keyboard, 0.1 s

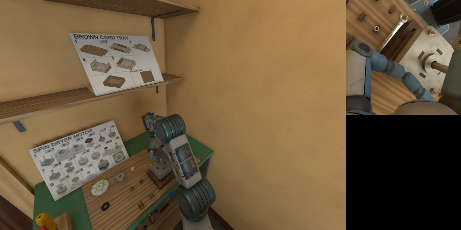R -64 629 535, 27 91 -31, -78 1 -63, 2, tips 0 -10 127, 118 0 143, 0 10 127, -118 0 143. Base. Camera 728, 0 50 87, 100 0 0

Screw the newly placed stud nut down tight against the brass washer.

> a1 e9 x2 index -2 0 2 ring 2 0 2
